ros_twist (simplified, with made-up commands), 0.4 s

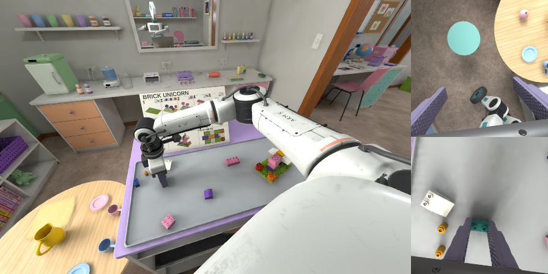R 499 -110 25, 0 0 -100, -97 25 0, 31. L 255 500 180, 0 0 -100, 84 -55 0, 128. Base. Head -37 40. Camera 138 -51 531, 61 -46 -65, -60 -80 0

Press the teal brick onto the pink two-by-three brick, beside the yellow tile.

right_twist: {linear: {x: -0.022, y: -0.040, z: 0.090}, angular: {x: 0.00, y: 0.00, z: 0.02}}
right_gripper: {position: 0.000}
left_twist: {linear: {x: 0.000, y: 0.000, z: 0.000}, angular: {x: 0.00, y: 0.00, z: 0.00}}
left_gripper: {position: 0.128}
cmd_vel: {linear: {x: 0.000, y: 0.000}, angular: {z: 0.000}}
head: {pan: 0.00, tilt: 0.00}
